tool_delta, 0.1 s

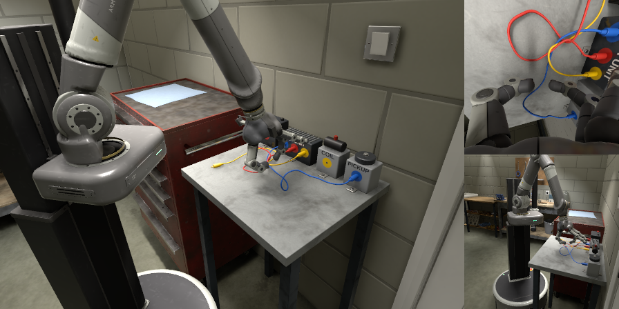R 102 447 761, 28 95 10, 77 -29 56, 25, tips 0 -25 157, 30 125 156, 0 23 160, -30 125 157. Base. Camera 1356, -2 47 88, 100 5 0

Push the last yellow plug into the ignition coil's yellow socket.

R519490498505496515499t500500500i500501499m500500500r500500500 B500500500
